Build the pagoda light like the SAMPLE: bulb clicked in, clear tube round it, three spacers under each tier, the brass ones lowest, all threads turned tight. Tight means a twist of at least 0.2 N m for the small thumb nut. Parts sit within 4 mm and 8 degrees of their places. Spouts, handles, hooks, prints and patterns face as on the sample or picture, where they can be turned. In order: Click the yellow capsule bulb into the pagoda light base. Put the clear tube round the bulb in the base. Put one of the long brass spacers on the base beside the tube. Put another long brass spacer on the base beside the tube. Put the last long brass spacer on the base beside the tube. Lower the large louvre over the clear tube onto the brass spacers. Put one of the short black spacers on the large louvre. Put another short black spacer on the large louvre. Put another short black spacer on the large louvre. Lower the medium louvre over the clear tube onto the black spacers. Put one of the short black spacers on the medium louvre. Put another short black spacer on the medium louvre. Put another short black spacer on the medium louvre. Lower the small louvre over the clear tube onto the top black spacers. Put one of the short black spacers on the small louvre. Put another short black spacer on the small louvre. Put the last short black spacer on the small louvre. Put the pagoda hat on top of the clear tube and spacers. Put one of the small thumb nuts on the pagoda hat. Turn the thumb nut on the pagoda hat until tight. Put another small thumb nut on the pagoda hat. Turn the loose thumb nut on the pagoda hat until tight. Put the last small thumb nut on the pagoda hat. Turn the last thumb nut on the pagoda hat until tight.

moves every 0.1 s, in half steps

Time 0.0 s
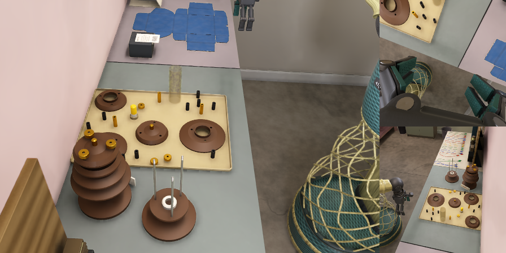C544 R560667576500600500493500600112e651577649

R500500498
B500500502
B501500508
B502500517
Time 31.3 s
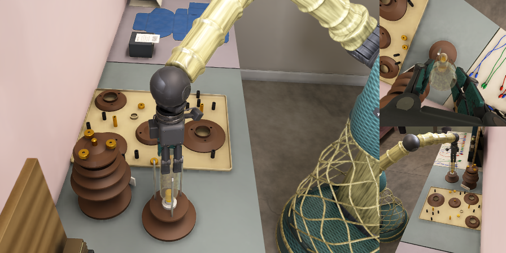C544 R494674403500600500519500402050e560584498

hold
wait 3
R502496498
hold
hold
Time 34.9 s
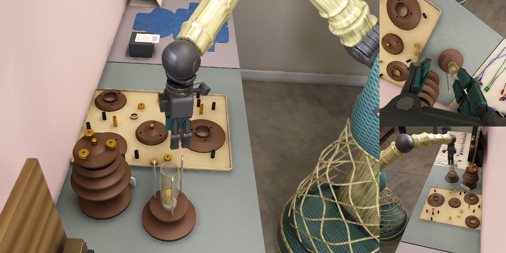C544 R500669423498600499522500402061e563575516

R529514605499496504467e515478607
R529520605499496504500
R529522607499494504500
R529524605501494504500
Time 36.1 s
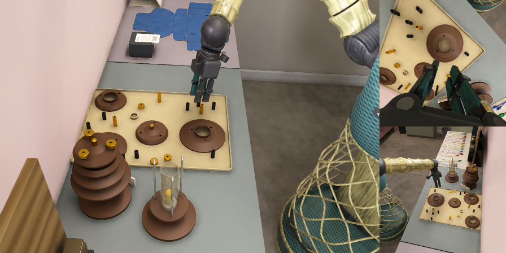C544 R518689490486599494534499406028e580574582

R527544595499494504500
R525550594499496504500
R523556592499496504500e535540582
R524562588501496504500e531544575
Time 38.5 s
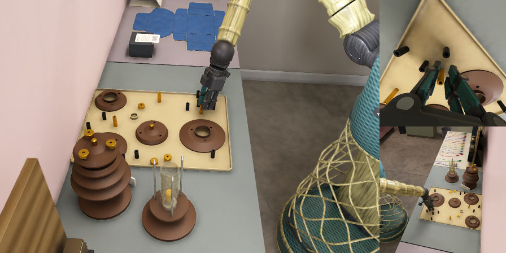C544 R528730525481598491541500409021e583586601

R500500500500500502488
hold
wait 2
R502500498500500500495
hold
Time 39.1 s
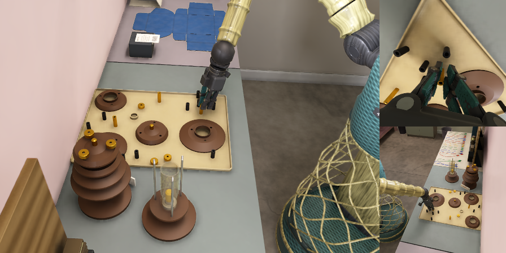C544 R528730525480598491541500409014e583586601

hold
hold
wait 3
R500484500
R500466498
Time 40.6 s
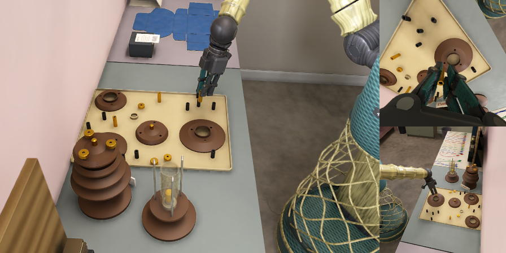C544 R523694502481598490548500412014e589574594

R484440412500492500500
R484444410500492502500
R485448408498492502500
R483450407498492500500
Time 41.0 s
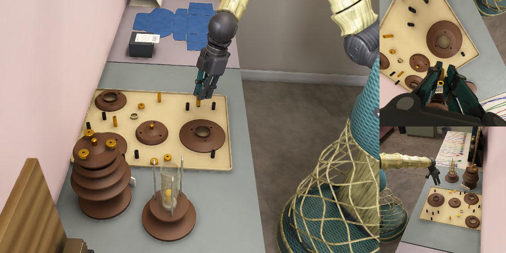C544 R520682482482598489553500415014e585568580

R481454405498492500500
R480456403498490502500e471492436
R482458403500492502500e474494434
R484460403500492502500e475494430
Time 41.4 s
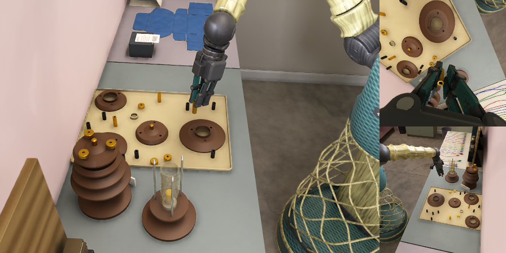C544 R515673461482598488558500418014e579566565

R482462403498492500500e477496427
R480464401498492500500e478496425
R482468401498492502500e478500423
R482470399500492502500e479502419
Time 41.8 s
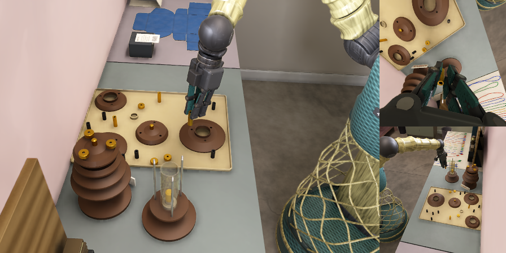C544 R511665440483598487563500422014e574565548

R482474399500494502500
R481478397498494502500
R482490401
R482502411500496500500
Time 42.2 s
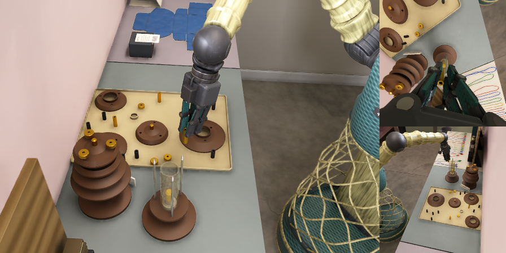C544 R507662418484598486566500424014e570567529

R488514443
R496520477
R500514498498500502500
R502506502
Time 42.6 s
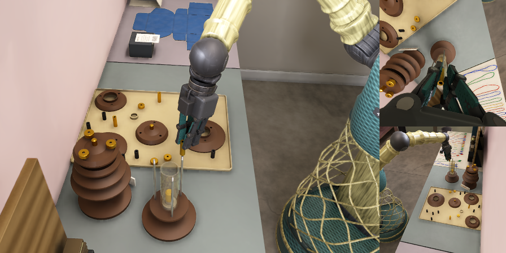C544 R506665413484598486566500425014e567569521

hold
R500500498
hold
hold
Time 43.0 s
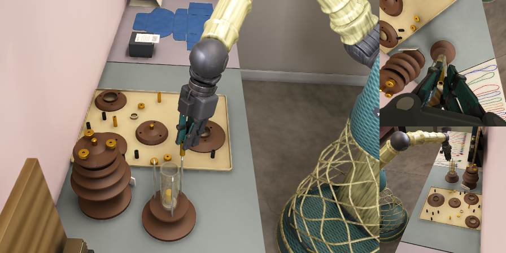C544 R506665413484598486566500425014e567569521

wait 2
R500502500
R502506502
R502510500
R500508500
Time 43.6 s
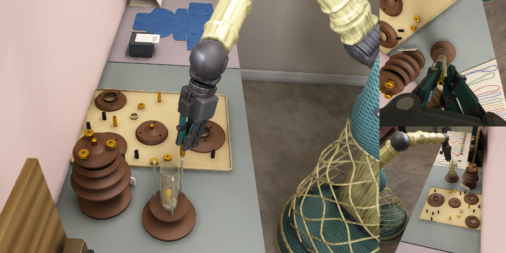C544 R506667413484598486566500425014e567570521

R500506500
R502506500
R502508500
R500508500
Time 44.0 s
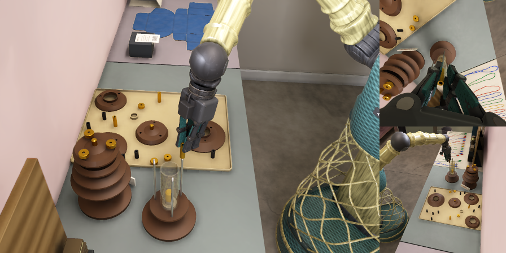C544 R506668413484598485566500425014e567570521

R500506500
hold
hold
hold
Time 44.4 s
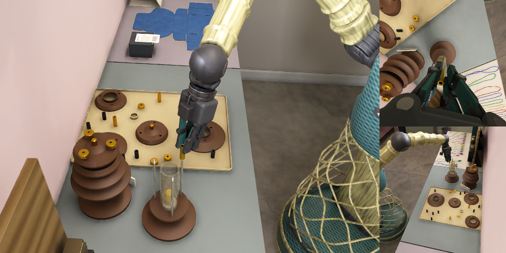C544 R506669413484598486566500425014e567570521

R500516500
R500536500
R500566500
R500590500
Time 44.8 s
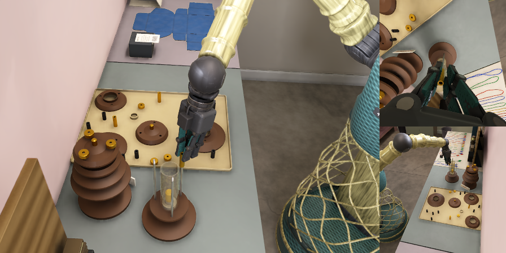C544 R506680413484598486566500425014e565573519

R500604500
R502610500
R502606500
R502598500e474542475
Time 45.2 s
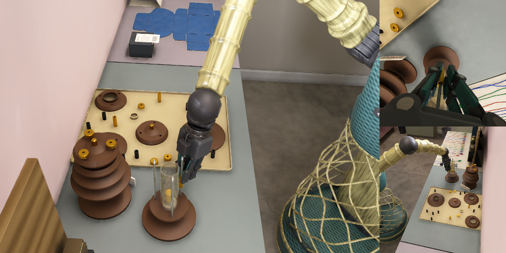C544 R506703413484598486566500425014e559580512

R500574500500500500500e479536482
R502548500
R502520500
hold
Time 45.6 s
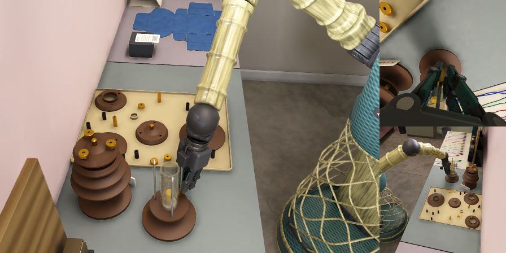C544 R506712413484598486566500425014e556586509

hold
R500500502500500500510
hold
hold
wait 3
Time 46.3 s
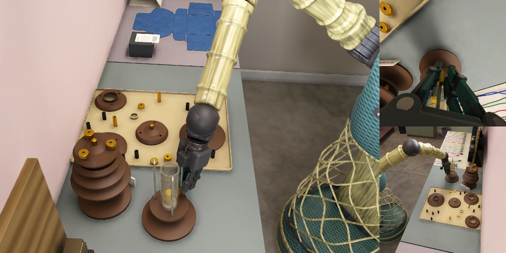C544 R506712413484598486566500425023e556586509

hold
hold
hold
hold
R500482498
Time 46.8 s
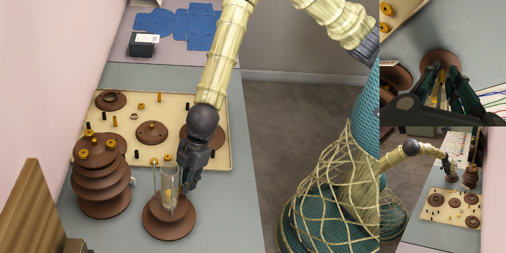C544 R506712413484598486566500425024e556586509

R500460498
R502430500
R502408500
R500392498
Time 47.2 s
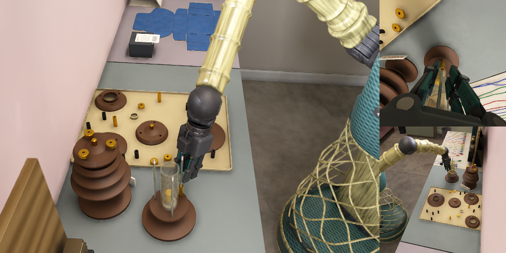C544 R506696413484598485566500425024e560580514

R500388498
R500388500
R500390502
R494402509
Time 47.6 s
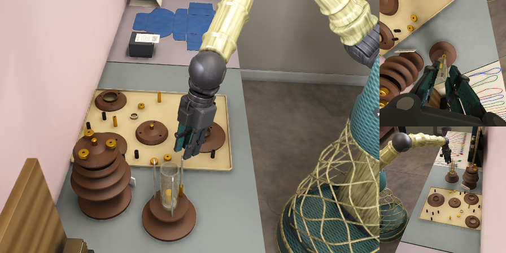C544 R506671413484598485566500425024e566572520

R486424520500502500500
R464458548500510498500
R443488575500516498500
R434512589500520500500e490512551
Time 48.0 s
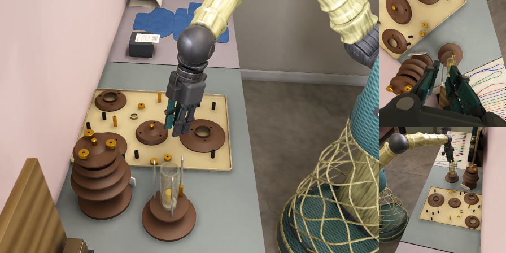C544 R497664426483598487560499420024e567570528

R436522592500524500504e491512547
R439526588502526500500e493512539
R439528586502528502500
R439532586502528502500
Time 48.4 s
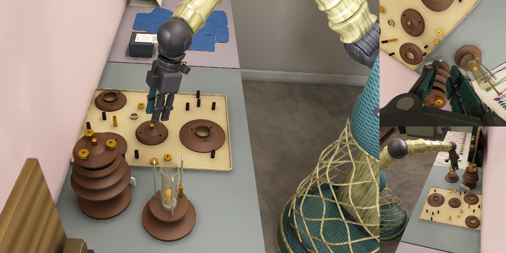C544 R483670445481598490542500409028e565573537

R439536586500530500500
R439540584500530500500
R439542584502530500500
R442544583502530502500
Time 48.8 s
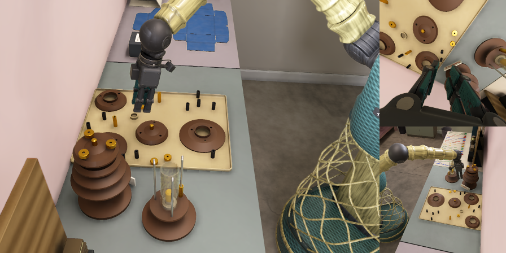C544 R470679464480598495521500402028e563577542

R444548581502532502500e483526515
R444552581500532502500
R444556579500530500500
R445560577502528500500
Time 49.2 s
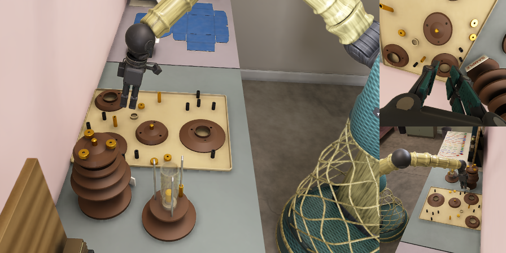C544 R457691482479598500498499400028e558583546

R448564572502526502500
R453570566500526502500
R458578563500524500500
R464584552502520500500
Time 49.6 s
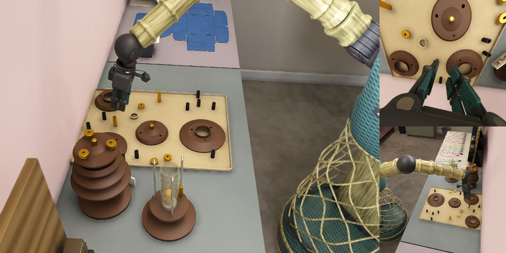C544 R447707497480598504479500402028e552593546

R473586538502518502500
R486566520500512502500
R495542507
R500518500
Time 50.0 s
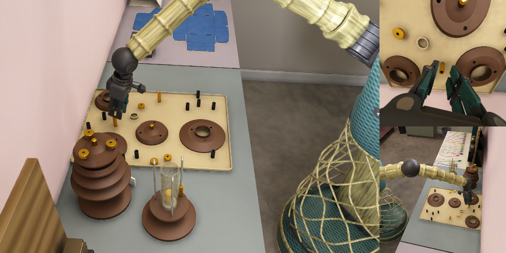C544 R444721501480598506472500404028e548602543

R502506498
hold
hold
R502506500
